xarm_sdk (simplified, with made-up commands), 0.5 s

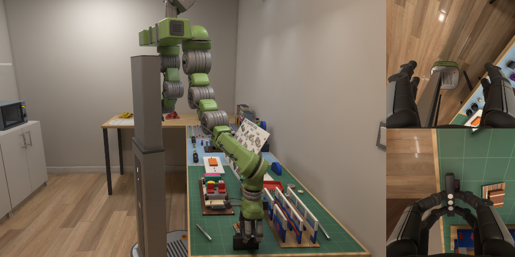R 46 -702 847, 0 0 -100, 36 93 0, 9, tips 18 -13 145, 18 13 145, -18 13 145, -18 -13 145. L 67 547 1006, 0 0 -100, 100 1 0, 126, tips 18 74 147, 18 -74 147, -18 -74 147, -18 74 147. Base. Camera -437 -1310 1407, 40 89 -24, 91 -41 0
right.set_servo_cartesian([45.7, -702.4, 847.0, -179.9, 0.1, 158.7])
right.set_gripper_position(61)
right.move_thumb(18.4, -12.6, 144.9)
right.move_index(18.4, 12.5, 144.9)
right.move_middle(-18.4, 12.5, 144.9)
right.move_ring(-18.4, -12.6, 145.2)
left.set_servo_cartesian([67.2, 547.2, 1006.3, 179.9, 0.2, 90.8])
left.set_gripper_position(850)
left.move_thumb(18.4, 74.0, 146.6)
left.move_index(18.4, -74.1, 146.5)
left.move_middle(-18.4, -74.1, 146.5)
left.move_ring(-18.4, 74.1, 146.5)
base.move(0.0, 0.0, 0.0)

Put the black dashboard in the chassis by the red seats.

right.set_servo_cartesian([53.3, -655.3, 910.3, -179.8, 0.1, 158.2])
right.set_gripper_position(0)
right.move_thumb(18.3, 14.5, 128.9)
right.move_index(18.4, -25.5, 118.9)
right.move_middle(-18.4, -26.5, 118.9)
right.move_ring(-18.4, 26.5, 119.1)
left.set_servo_cartesian([67.2, 546.7, 1006.5, 179.9, 0.2, 90.8])
base.move(0.0, 0.1, 0.0)
